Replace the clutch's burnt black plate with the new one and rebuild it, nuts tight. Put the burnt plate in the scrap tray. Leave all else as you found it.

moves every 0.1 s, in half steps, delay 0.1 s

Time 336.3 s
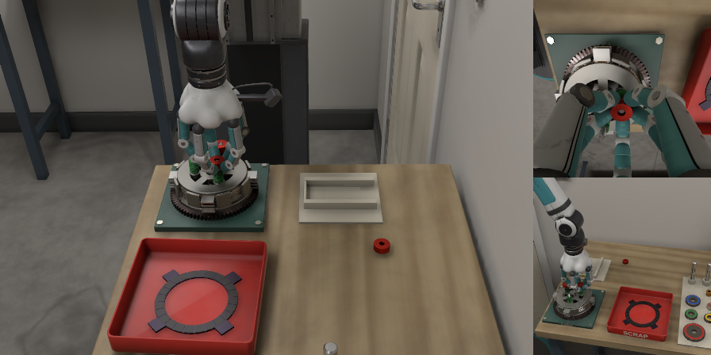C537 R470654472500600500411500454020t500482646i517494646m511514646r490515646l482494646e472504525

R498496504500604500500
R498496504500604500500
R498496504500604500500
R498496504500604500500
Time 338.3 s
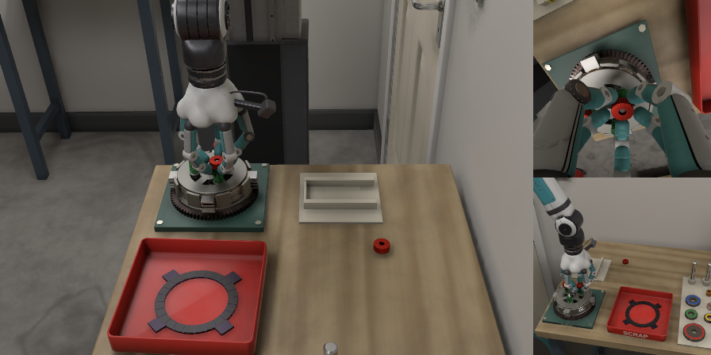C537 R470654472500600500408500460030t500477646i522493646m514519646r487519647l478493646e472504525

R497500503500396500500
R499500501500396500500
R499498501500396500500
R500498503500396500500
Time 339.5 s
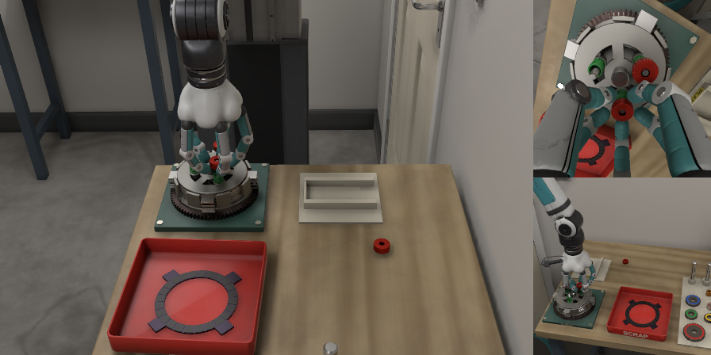C537 R470654472500600500594500466031t500477647i522493646m514519647r486519647l478493647e472504525

R499498501500396500500
R499498501500396500500
R497500503500396500500
R498500504499396499500
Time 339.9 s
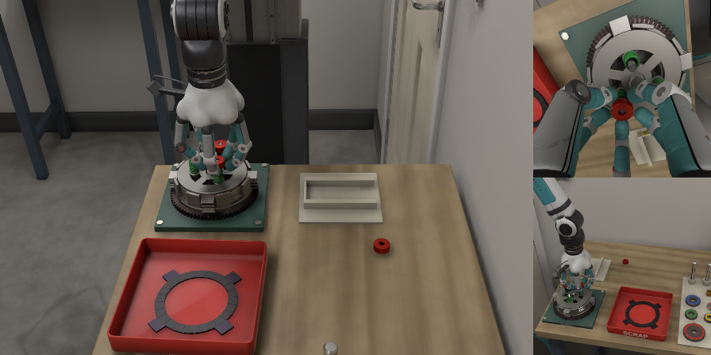C537 R470654472500600500590500543031t500477647i522493646m514519647r486519647l478493647e472504525

R500498503499396499500
R499496501500406500500t500502500i499500501m498498500r502498500l503501500
R499498501500446500500t500505500i496501501m497496500r503496500l505502500
Ri496501500r503496500l505502500
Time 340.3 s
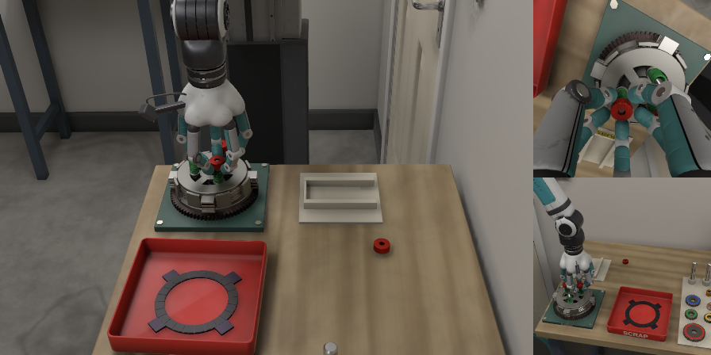C537 R470654472500600500547500588028t500479647i521493647m513518647r487518647l480494647e472504525

Rt500505500i494502500m497495500r503495500l506502500
Rt500500499i494502500m500499500r504495500l501500500
Rt500504498i495502497m497495497r503495497l506502497
Rt500510495i487504492m492488492r508489492l514504492
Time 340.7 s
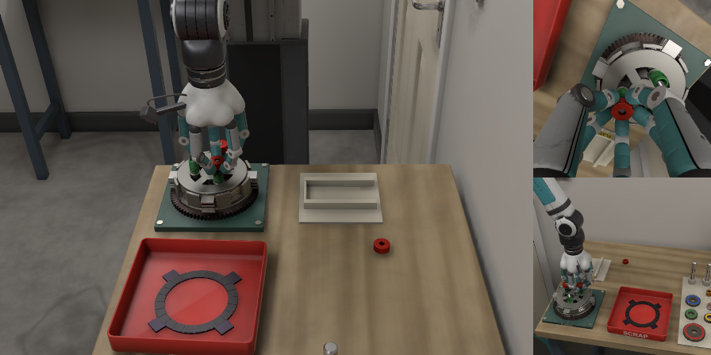C537 R470654472500600500547500588023t500480647i518494648m511516647r489515648l482494648e472504525

Rt500516492i479507486m487482487r513483486l522507486
Rt500516491i478507485m486481486r514482485l523507485
R497498503500510500500r513482486
R497498503500548500500
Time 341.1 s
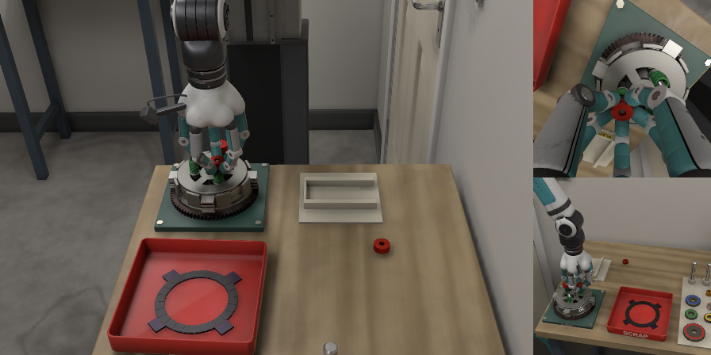C537 R470654472500600500550500587020t500482646i517494646m510515646r490514646l483495646e472504525

R497496503500586500500i479508487m487482487
R497496503500600500500
R497498503500604500500
R498496504500604500500
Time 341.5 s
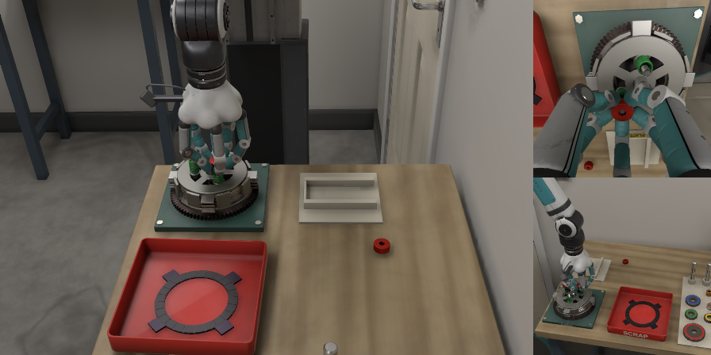C537 R470654472500600500594500533020t500482646i517494646m510515646r489514646l483495646e472504525

R498496504500604500500
R498498504500604500500
R498496504500604500500
R498496504500604500500
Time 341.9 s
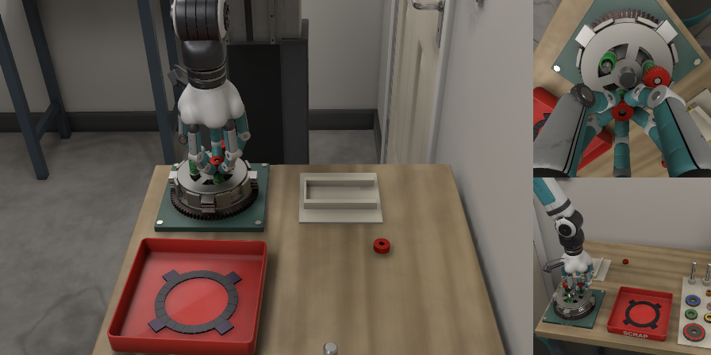C537 R470654472500600500590500456020t500482646i517494646m510515646r489514646l483495646e472504525

R498496504500604500500m488481486
R498496504501604499500
R499496501501604499500
R500496503500604500500
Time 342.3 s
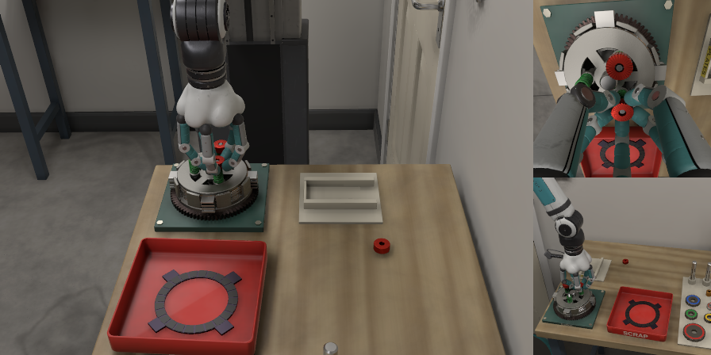C537 R470654472500600500541500409020t500482646i517494646m510515646r490514646l483495646e472504525

R500496503500604500500
R500496503500604500500
R499496501500606500500
R499496501500606500500
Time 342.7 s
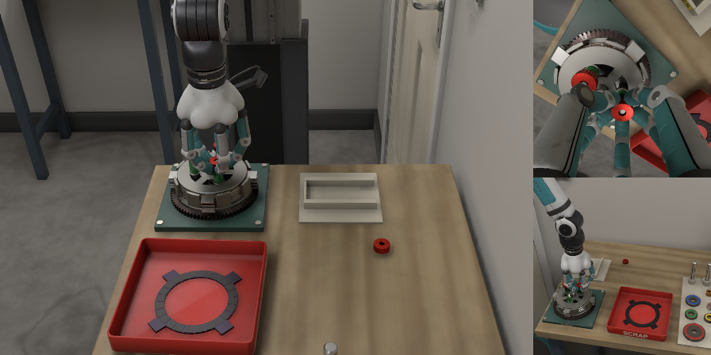C537 R470654472500600500454500411020t500482646i517494646m510515646r490514646l483495646e472504525

R499496501500604500500
R499496501500604500500
R499496501499604499500
R499496501499604499500
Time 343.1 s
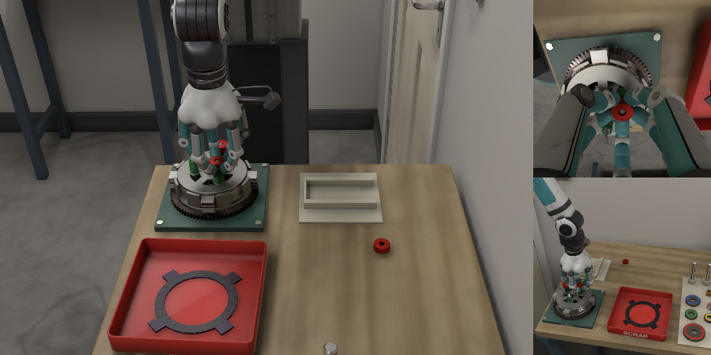C537 R470654472500600500408500461020t500482646i517494646m510515646r490514646l483495646e472504524

R499496501500604500500
R499496501501604501500
R499496501500604500500
R499496501499604501500
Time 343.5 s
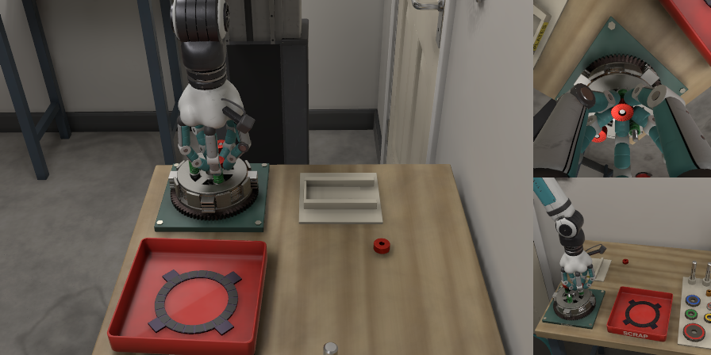C537 R470654472500600500412500548020t500482646i517494646m510515646r490514646l483495646e472504524

R499496501500604500500i479509486l522505487
R499496501500602500500t500513493i482508488m489484489r511485489l519504489
R497496503500568500500t500505497i492503496m495493496r505493496l508502496
R497496503500526500500t500499500i500499500m500499500r501500500l500501500
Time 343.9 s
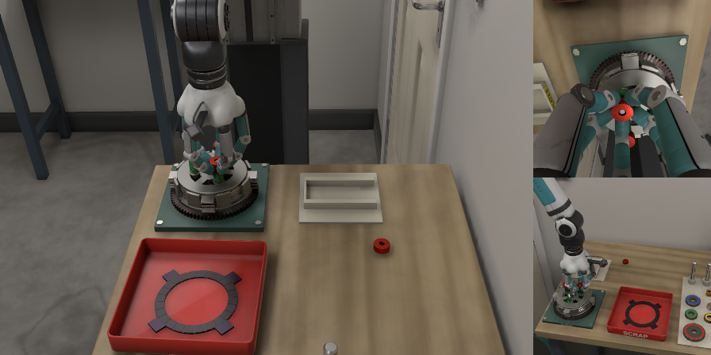C537 R470654472500600500462500592020t500482646i518494647m510515646r489514646l483495647e472504524

R497496503500504500500m501500500r500501500l499500500
R499498501500496500500i501500500m500501500r500501500
R499500501500462500500t500500499m500501499r500500499l500500499
R497498503500422500500t500498499i502500499m501502499r499501499l499500499
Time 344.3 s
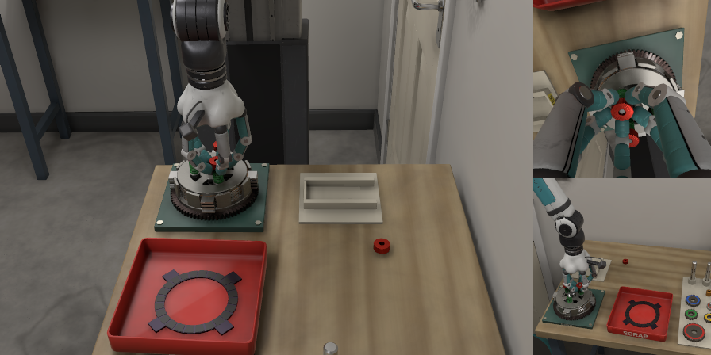C537 R470654472500600500453500588024t500480646i519493647m511517647r488516647l481494647e472504524

R498498504500402500500t500497499i503499499m502502499r498502499l497499499
R500498503499396499500t500497500
R499498501499396499500t500499500i502499500
R497498503500396500500t500500501
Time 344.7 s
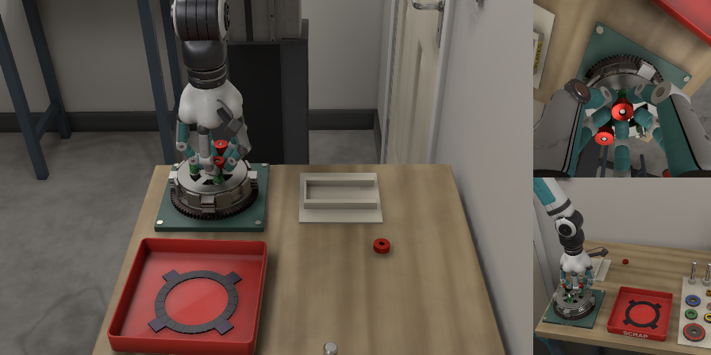C537 R470654472500600500405500531029t500477646i522493646m513519646r487518646l478493646e472504525

R497500503500396500500t500500501m501500501
R499500501500396500500
R499498501500396500500r500501500
R500498503500396500500l499500501
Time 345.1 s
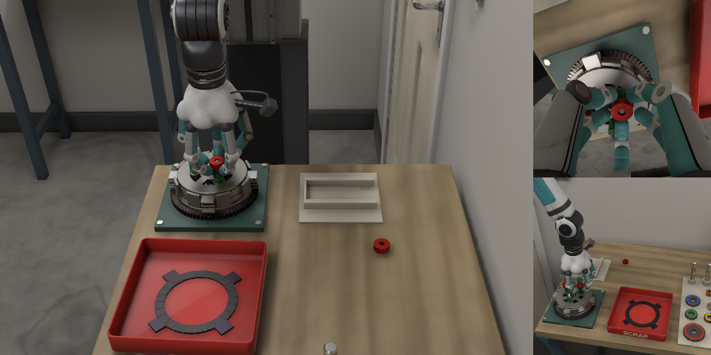C537 R470654472500600500407500462030t500477647i522492646m514519647r486518646l479493646e472504524

R500498503500396500500
R499498501500396500500
R497498503499396499500
R497498503499396499500
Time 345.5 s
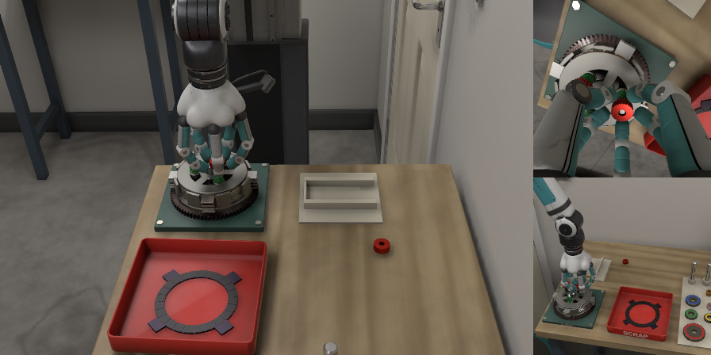C537 R470654472500600500462500408031t500477647i522492646m514519647r486519646l478493647e472504525

R499498501500396500500t500499500
R499498501500396500500
R499498501500396500500
R499498501500396500500
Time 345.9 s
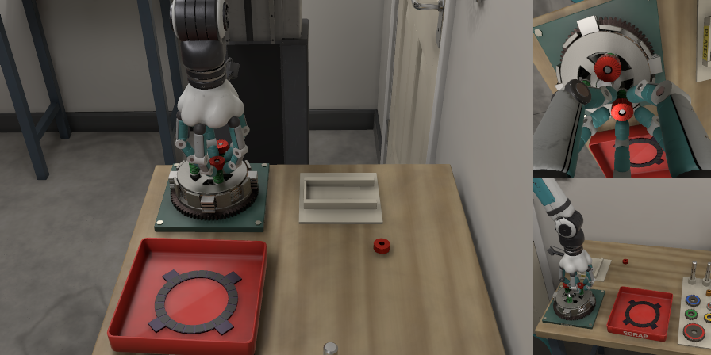C537 R470654472500600500539500408031t500476647i522492646m514519647r486519646l478493647e472504525

R500498503500396500500
R500500503500396500500
R499500501499396501500
R497498503499396501500i501500501
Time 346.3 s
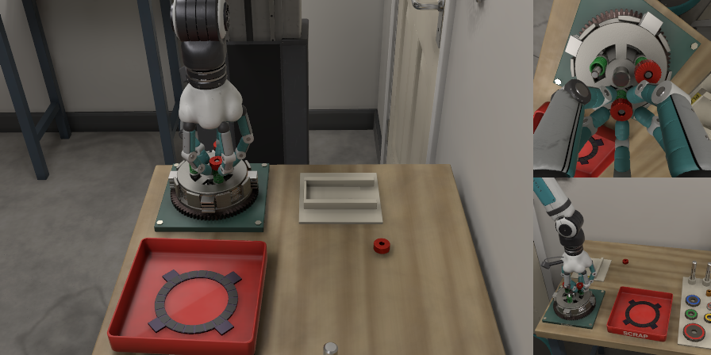C537 R470654472500600500596500473031t500476647i522493646m514519647r486519646l478493647e472504524

R497498503500396500500
R499498501500396500500
R499498501500396500500
R500498503500396500500
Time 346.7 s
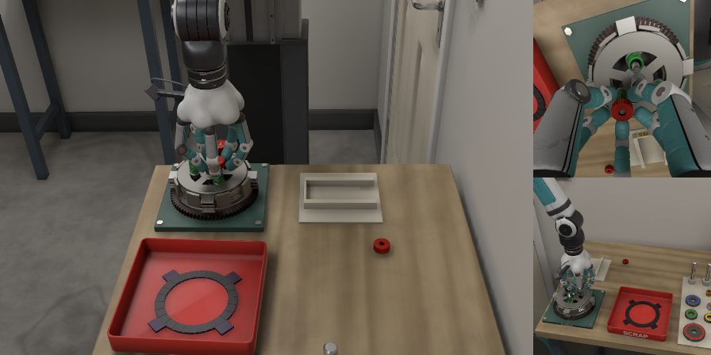C537 R470654472500600500586500550031t500476647i523493647m514519647r486519646l478493647e472504524

R499498501500396500500
R497498503499420499500t500504500i496501500m498497500r501498501l504501500
R497500503499464499500t500505500i495502500m497496500r502497501l505502500
R499498501500492500500t500505500i494502500r503496500l505502500
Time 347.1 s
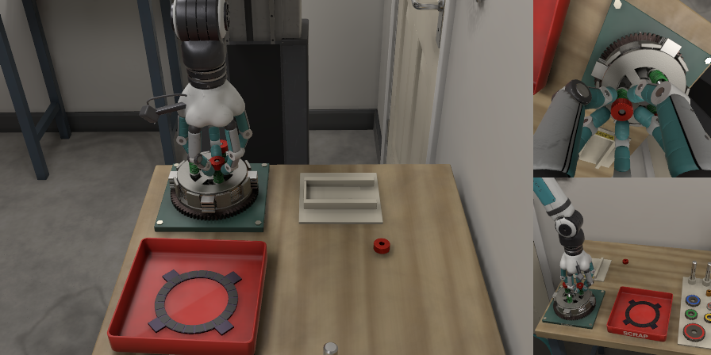C537 R470654472500600500547500588027t500479647i520493647m513517647r487518647l480494647e472504525

Rt500505500i494502500m496496500r503495500l506502500
Rt500500499i496501499m499499499r504495499l501500499
Rt500504498i494502497m496495497r503496498l506502497
Rt500510494i486505491m491488491r508489492l514505491
Rt500516492i478507486m487482487r512483487l522507487
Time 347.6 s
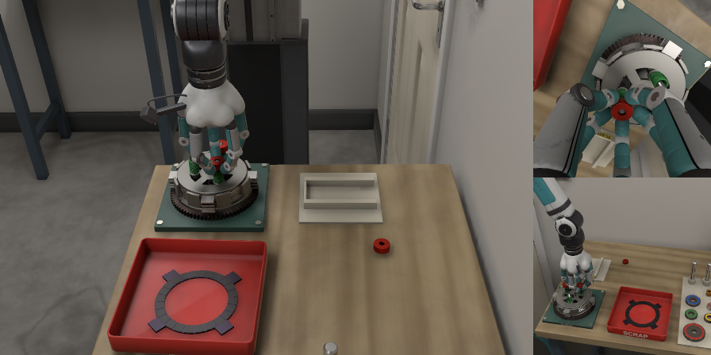C537 R470654472500600500547500589022t500481647i518494648m511515647r489515647l482494647e472504524

Rt500516491i477508485m486481486r513482486l523507486
R498498504500524500500
R498498504500566500500
R497496503500596500500
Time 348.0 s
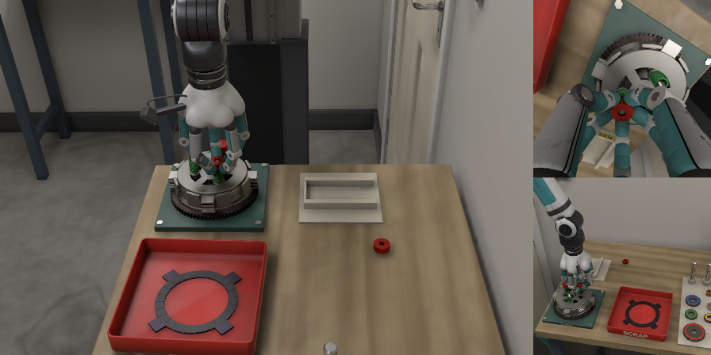C537 R470654472500600500553500585020t500482646i517495647m511515646r490515646l483495646e472504524

R497496503500604500500i477507485
R499498501500604500500
R499496501500604500500
R499496501500604500500
